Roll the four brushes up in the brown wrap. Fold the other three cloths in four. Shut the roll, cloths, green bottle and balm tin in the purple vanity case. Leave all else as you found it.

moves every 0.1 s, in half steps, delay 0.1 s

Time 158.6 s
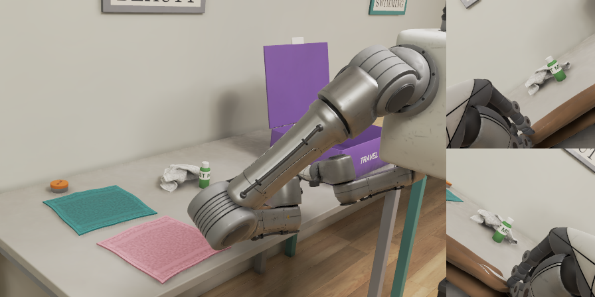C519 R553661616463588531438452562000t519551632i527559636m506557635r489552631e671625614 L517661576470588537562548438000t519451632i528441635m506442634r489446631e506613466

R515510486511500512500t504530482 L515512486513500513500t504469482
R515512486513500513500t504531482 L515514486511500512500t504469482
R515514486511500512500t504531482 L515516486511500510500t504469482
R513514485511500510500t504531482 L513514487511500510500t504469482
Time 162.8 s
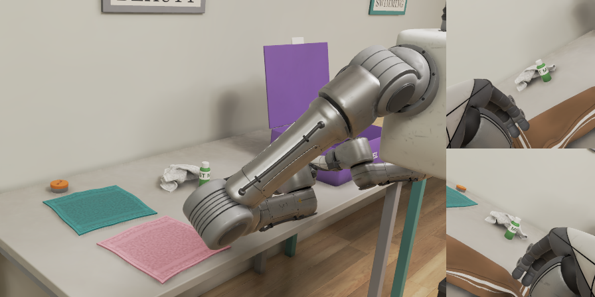C519 R560651604469595506432473569032t515527634i525575635m506574635r489575631e673623617 L528651571495595531568527431032t515474634i525425635m507426635r489425631e501606463

R469486505482498492500 L486486529491502482500
R477488505489500494500 L491490520494500487500
R491494501 L497492510
R501496498500500500500
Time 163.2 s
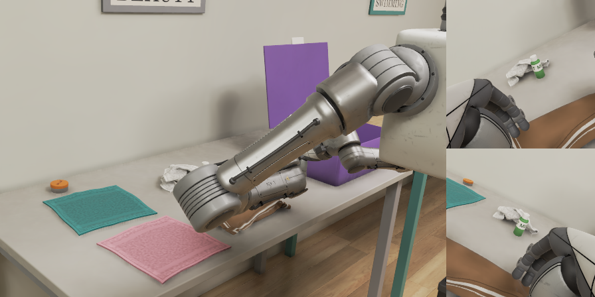C519 R554649605474597495431485571032t515527634i525575635m506574635r489575631e666622620 L526649576506597525570514430032t515474634i525425635m507426635r489425631e497603468

hold
hold
R491504503493500496500 L501506504496500494500
R480510508485500489500 L499510508490500486500
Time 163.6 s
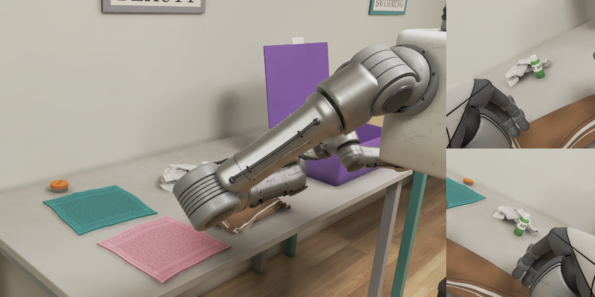C519 R555649605475597495430486570032t515526634i525575635m506574635r489575631e666622620 L526649576506597525570514430032t515474634i525425635m507426635r489425631e497603469

R472514510480500485500 L496514511485500481500
R469516511478500482500 L496518513482500477500
R469516511476500482500 L498522512481500475500e479476533
R470518509476500482500e449480521 L498522512481500475500
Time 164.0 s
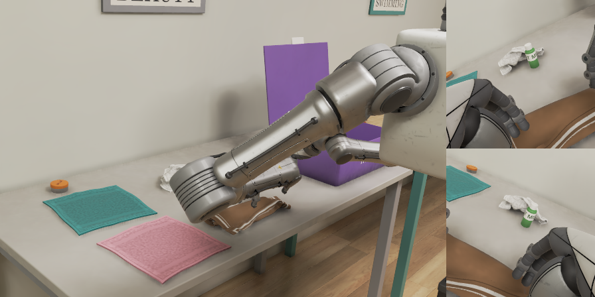C519 R549652606486597480430505571032t515526634i525575635m506574635r489575631e657619624 L526653579520597514570496429032t515474634i525425635m507426635r489425631e494599474

R473518506478500482500 L497520510483500480500
R477518507483500486500 L499520510487500483500
R486518504488500492500 L500522506491500489500
R496516501 L502520501496500494500
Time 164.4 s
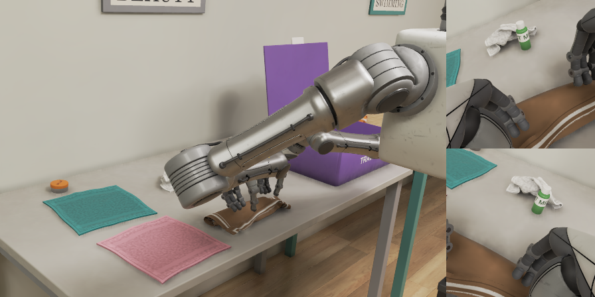C519 R543657608497594466431523569032t515527634i525575635m506574635r489575631e649617626 L526658581534594503568477431032t515474634i525425635m507426635r489425631e492597479

R501516498498500499500 L503520497
R503518497 L504522495
R505518497 L506524496
R505518497 L506522496
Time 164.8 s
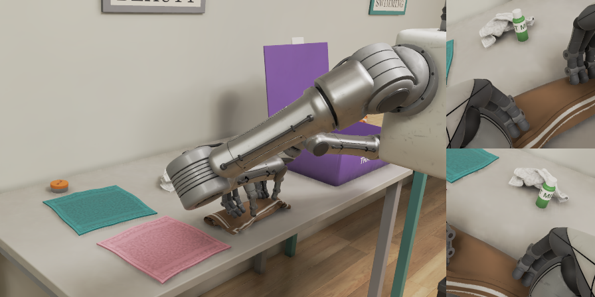C519 R543661607498593464432525569032t515527634i525575635m506574635r489575631e649618625 L526663580536593502568475431032t515474634i525425635m507426635r489425631e494599478

R506514496 L505516497
R506514496m500503501 L503512497
Rm500505502
Rm500506503r500502501 L501502498
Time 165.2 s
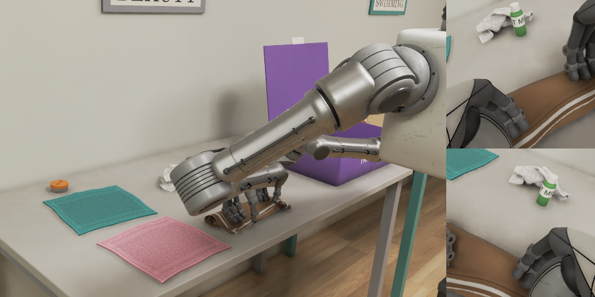C519 R543662607497594465431524569030t515527634i525575635m507570633r489574631e650618624 L527666580536593502568475431032t515474634i525425635m507426635r489425631e495601478

Rm500507503
R505512497m500508503r500503501
Rm499508503r500503500
Rm499509504
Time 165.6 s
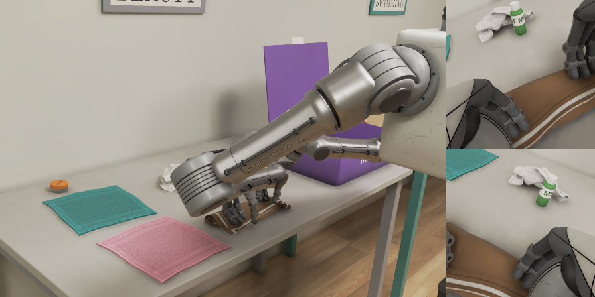C519 R543662607497594465431523569031t515527634i525575635m507572634r489575632e650619624 L527666580536593502568475431032t515474634i525425635m507426635r489425631e495601478

Rm499509504
Rm499509504
Rm499509503
Rm499509503
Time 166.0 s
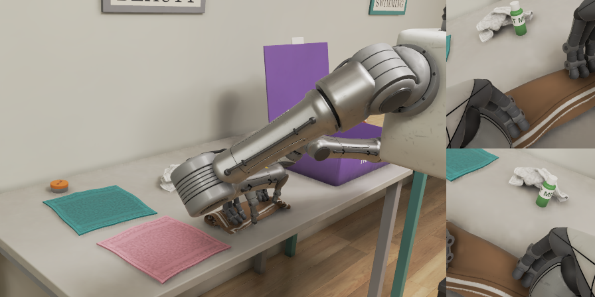C519 R543662607496594466431523569031t515526634i525575635m507573635r489577631e650619624 L527666579536593502568475431032t515474634i525425635m507426635r489425631e495601478

Rr500499500
hold
R507510492m499509503 L499498497
R510508489 L497500495
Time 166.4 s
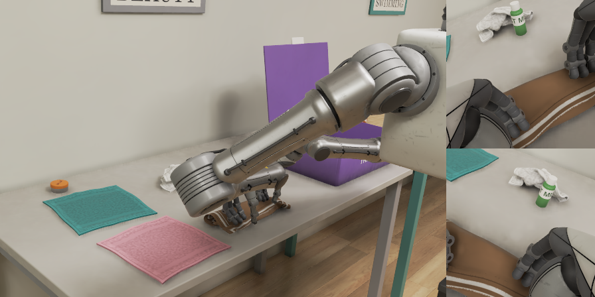C519 R543662607496594466431523569032t515526634i525575635m506574635r489576631e650619624 L527666579536593502568475431032t515474634i525425635m507426635r489425631e495601477

R511506485 L496500492
R511506485 L498500493
R508512488m500504501 L499500496
R506516489m500502500
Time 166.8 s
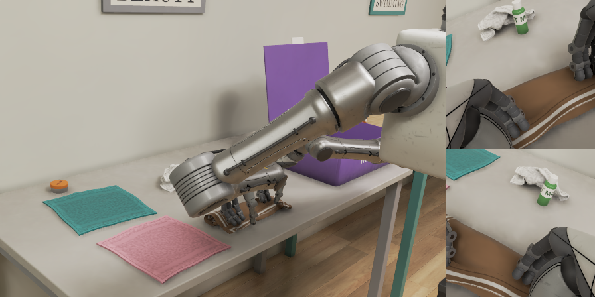C519 R545662604497594465431523569035t515526634i525575635m506580638r489576631e651620623 L526667578536593502568475431032t515474634i525425635m507426635r489425631e495601476

R503520490m500500499 L503502499
R502524492m500500499 L505504497
R502526492
R502526492 L503502499
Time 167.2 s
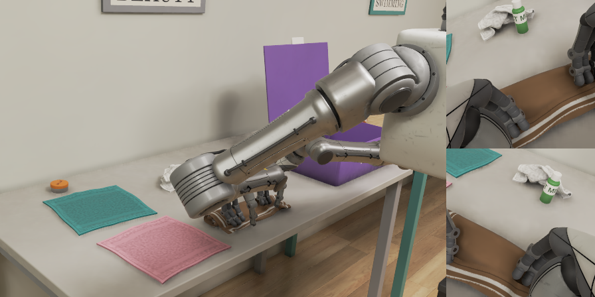C519 R545664603496594466431523569032t515526634i525575635m507574635r489574631e651621621 L526667578536593502568476431032t515474634i525425635m507426635r489425631e495601476

R502526494m500506502 L502504501
R504526493m500507503r500504502 L503504499
R509524490 L506502496
R515520486m499509504r499508503 L509500490
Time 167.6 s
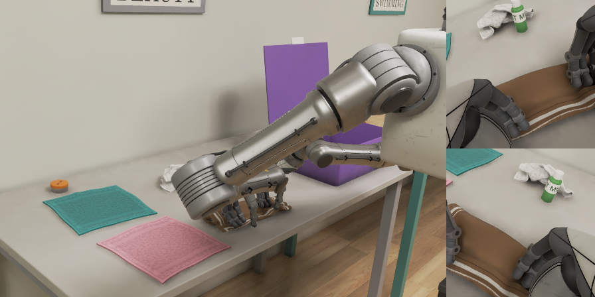C519 R545665602496594466431522569030t515526634i525575635m507571634r489570629e651621620 L527668577536593502568476431032t515474634i525425635m507426635r489425631e496602475

R521518482m499511504r499509503e511504497 L516498484
R524518478r499509503 L521498482
R528518478m499510503r499508502 L521500480e502502488
R529518476 L522500478
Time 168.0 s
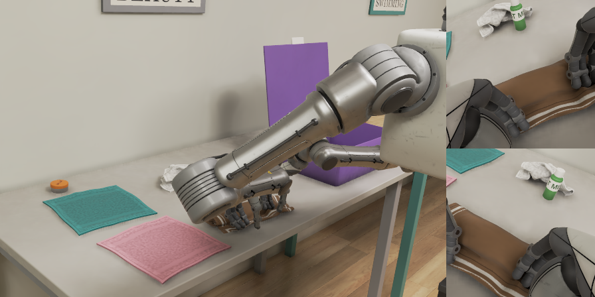C519 R548665599496594466431522569033t515526634i525575635m507575636r489576632e654623619 L530668574536593502568476431032t515474634i525425635m507426635r489425631e496603473

R524512478r500502500 L521500482
R519502481m500501500r500497499 L518498485
R514502488m500498499r501495498 L511498491
Rm500497499 L504498495
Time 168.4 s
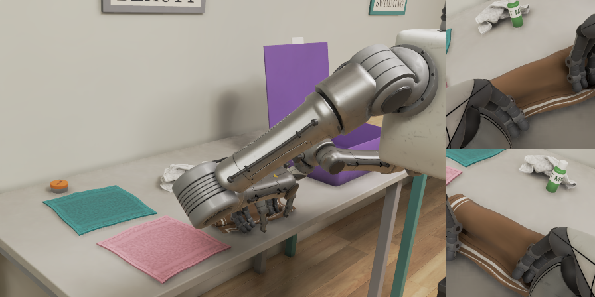C519 R552667595497594465431524569036t515526634i525575635m506582637r488579632e657624618 L533668571536593502568476431032t515474634i525425635m507426635r489425631e497604470

Rm500496499
Rm501496499r500499500
Rm501496499
hold
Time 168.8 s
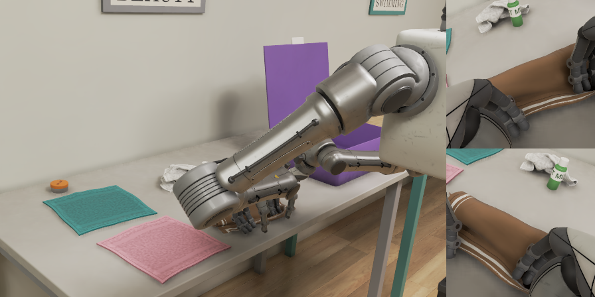C519 R552668595498593464432525569034t515526634i525575635m506577636r489576631e657624618 L533668570536593502568475431032t515474634i525425635m507426635r489425631e497603470

hold
hold
hold
hold
R502500492503500497500 L496490492
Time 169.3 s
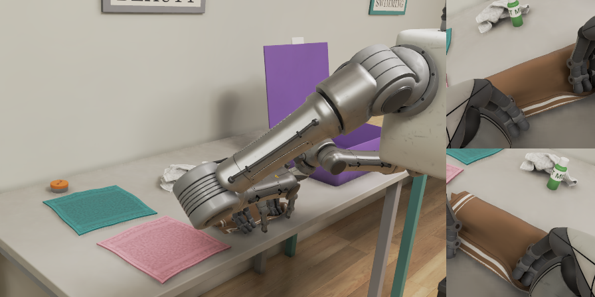C519 R553668594498593464432525569033t515526634i525575635m507575636r489575631e657624618 L533668570536593502568475431032t515474634i525425635m507426635r489425631e497603470

R504500489506500496500 L488482484
R501498484506498494500 L482476477
R500498481506496494500 L476474476
R496500480508496494500 L475472475
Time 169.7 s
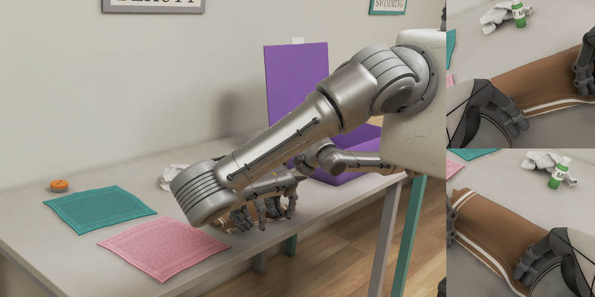C519 R553668592501594467432525569033t515526634i525575635m507575636r489575631e654624617 L530664567536593502568476431032t515474634i525425635m507426635r489425631e495599466

R494500481508498494500 L472476476
R490500478506498494500 L469476477e480460477
R487500475504498493500 L466478476
R485498476504498495500 L465478478
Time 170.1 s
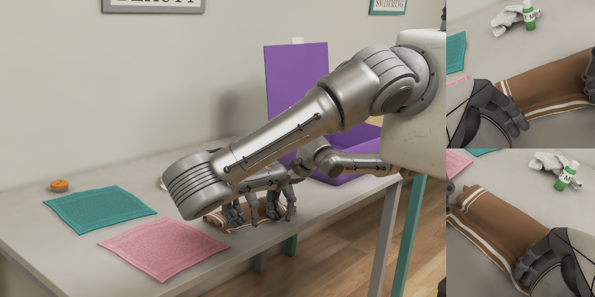C519 R551668588506596472432525569033t515526634i525575635m507575636r489575631e648625614 L524659562536593502568476431032t515474634i525425635m507426635r489425631e491591460

R487500477506498496500 L466480481
R488500479 L473484485
R492500485503500499500 L480488489
R496498492501500498500 L489492494
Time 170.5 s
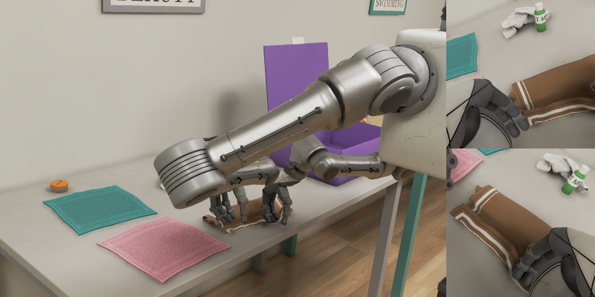C519 R548668584509596475432525569033t515526634i525575635m507575636r489575631e642626612 L517656558536593502568475431032t515474634i525425635m507426635r489425631e489586455

hold
hold
hold
hold
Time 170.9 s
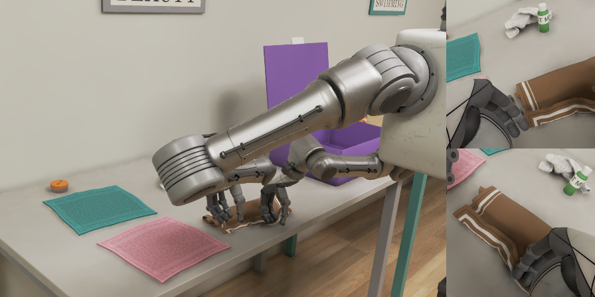C519 R547668583510596475432525569033t515526634i525575635m507575636r489575631e641626612 L516655558536593502568475431032t515474634i525425635m507426635r489425631e489585455

L504500499
hold
L504500499
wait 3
R494500492e487496502 L494496494
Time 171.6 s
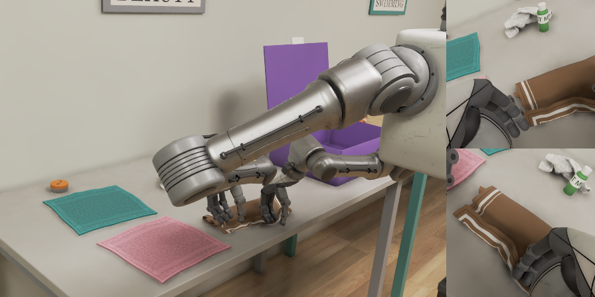C519 R547668583510596475432525569033t515526634i525575635m507575636r489575631e641626612 L516655558536593502568475431032t515474634i525425635m507426635r489425631e489585455

R485498482 L484492484
R475498475 L474490477
R470498469 L469490471
R470498469 L468488471
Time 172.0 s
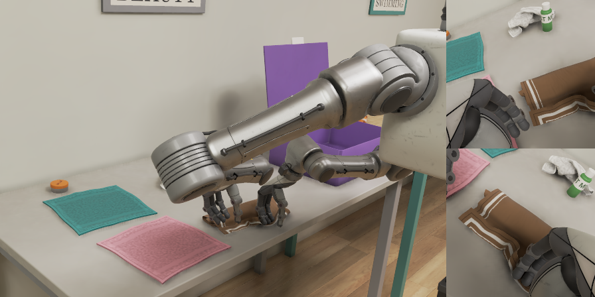C519 R543669580511596475432525569033t515526634i525575635m507575635r489575631e635626609 L512654554536593502568475431032t515474634i525425635m507426635r489425631e488581450

R470496469 L467490472
R471498472 L468492475
R473498474 L470494476
R473498474 L470494476e497470482
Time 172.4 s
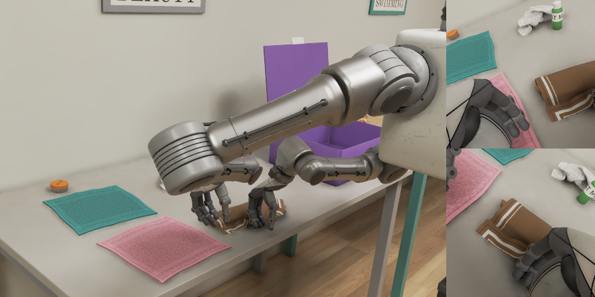C519 R536668573511596475432525569033t515526634i525575635m507575635r489575631e628627604 L504653549536593502568475431032t515474634i525425635m507426635r489425631e488574444

R473498474 L471496474e497468484
R473498474 L472496476
R476498477e468492488 L473496479
R480498479 L476494484
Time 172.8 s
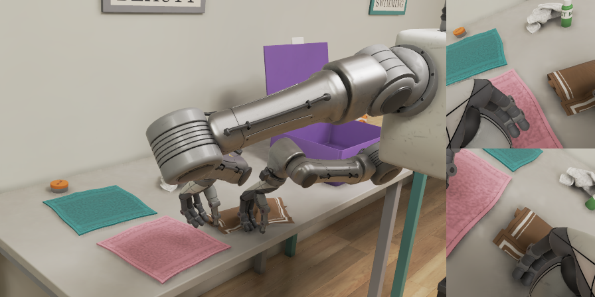C519 R530668568511596475432525569033t515526634i525575635m507575635r489575631e621626600 L497652544536593502568475431032t515474634i525425635m507426635r489425631e488568441

R483498482 L479494487
R493498477499500502500 L482492490
R502496473 L488492492
R511496472499500504500 L491492495
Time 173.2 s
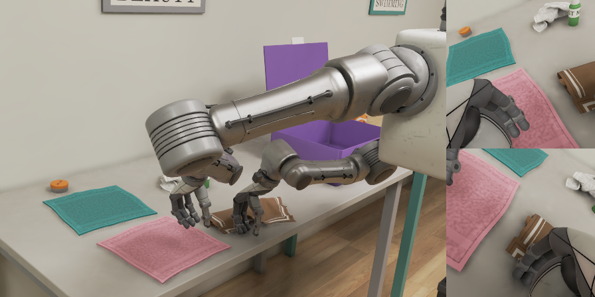C519 R527668563510596475432525569033t515526634i525575635m507575635r489575631e618626597 L492651541536593502568475431032t515474634i525425635m507426635r489425631e488565439

R514494475497500503500 L492492498
R518484485497502503500 L497494503
R517472493497502503500 L500498506
R515468499 L504500508
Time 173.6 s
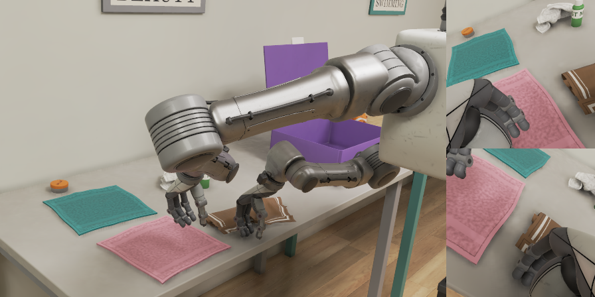C519 R529666559508596474432524569033t515526634i525575635m507575635r489575631e621627596 L491650541536593502568475431032t515474634i525425635m507426635r489425631e487564439

R512468502497500501500 L504498508
R508478502
hold
hold
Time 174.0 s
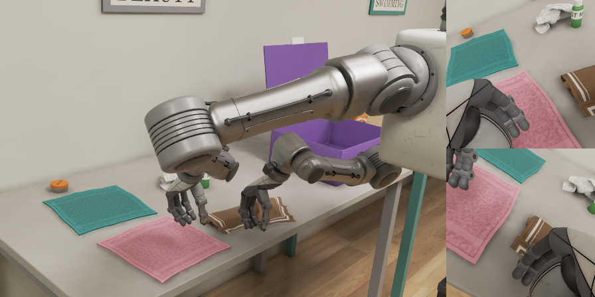C519 R531661559507596472432525569033t515526634i525575635m507575635r489575631e621627596 L491650542536593502568475431032t515474634i525425635m507426635r489425631e487565440

hold
R511488518499500502500e508496520 L513498513
R519478540497502503500e520494534 L525498527
R525472559494502504500e533494542 L537498541
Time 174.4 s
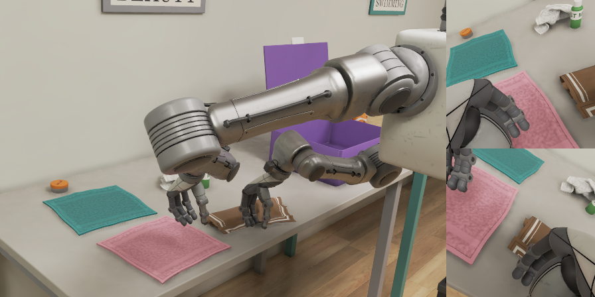C519 R532659563506596471432525569033t515526634i525575635m507575635r489575631e624627600 L493651545536593502568475431032t515474634i525425635m507426635r489425631e487567442

R528470568494502504500e540494545 L543498548
R531472573496502505500e545492548 L547498551
R533478574496502505500e548490547 L550498552
R535486572496500505500e553488545 L554498553
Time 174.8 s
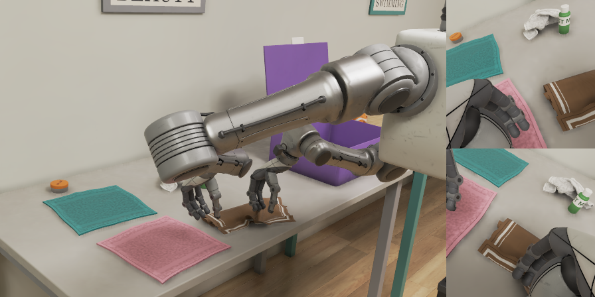C519 R538654578502595468432525569033t515526634i525575635m507575635r489575631e634625610 L502651555536593502568475431032t515474634i525425635m507426635r489425631e486575451

R535490572 L560500555501500503500
R539494576499500504500 L565504559
R542494579500502506500 L568506564503500503500e508554572
R540496576500502506500 L568506564503500503500
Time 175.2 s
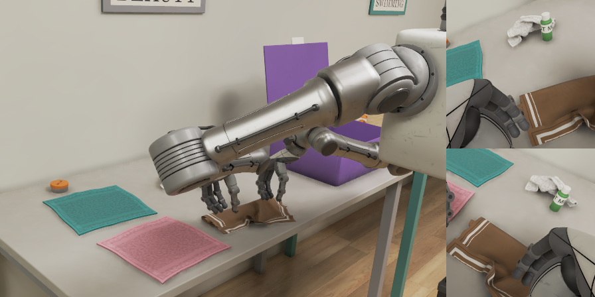C519 R546652593498594467431523569033t515526634i525575635m507575635r489575631e647623618 L515651568535594503568477431032t515474634i525425635m507426635r489425631e487586464

R538496569500502506500 L563506558503500503500
R531496554501500504500 L552506548503500503500
R523498539503500503500e533484521 L541504536503500503500
R512498521 L524502518
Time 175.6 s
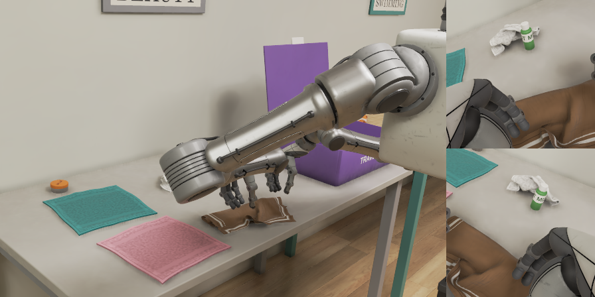C519 R553652606495595468431520570033t515526634i525575635m507575635r489575631e657620623 L527653579532594505569480430032t515474634i525425635m507426635r489425631e491595476

hold
hold
R501498498
hold
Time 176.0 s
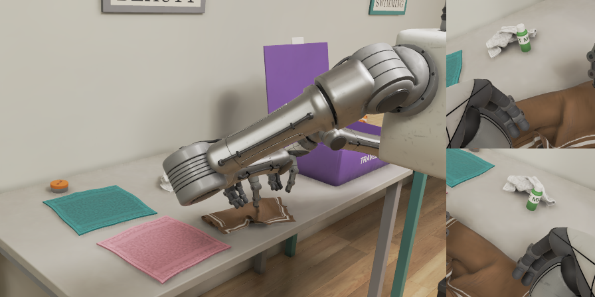C519 R553652607495595468431520570033t515526634i525575635m507575635r489575631e658619624 L527653579532594505569480430032t515474634i525425635m507426635r489425631e491595477

hold
hold
L500498500
hold
hold
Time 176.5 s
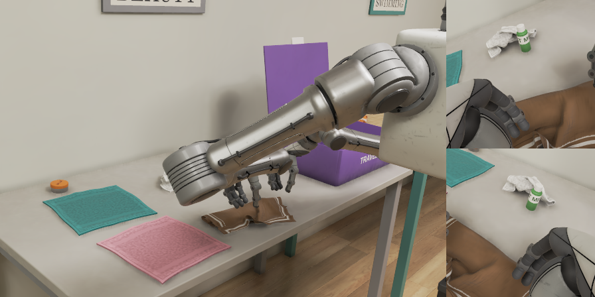C519 R553652607495595468431520570033t515526634i525575635m507575635r489575631e658619624 L527653579532594505569480430032t515474634i525425635m507426635r489425631e491595477

hold
R507512477 L497498495
R512526456 L495500490
R515538440 L494502487
R517542436 L492502487
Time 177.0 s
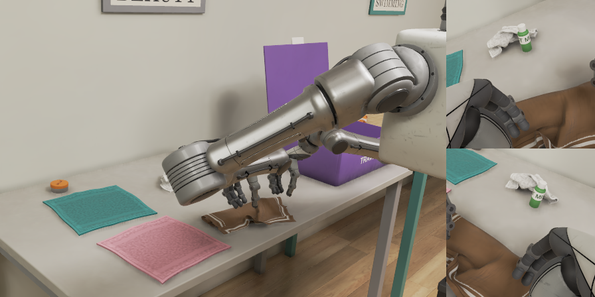C519 R554655601495595468431520570033t515526634i525575635m507575635r489575631e659623619 L526653578532594505569480430032t515474634i525425635m507426635r489425631e491595475

R516542444 L492504491
R514538458 L496504494
R508534475 L499504497
R506528487 L501504498
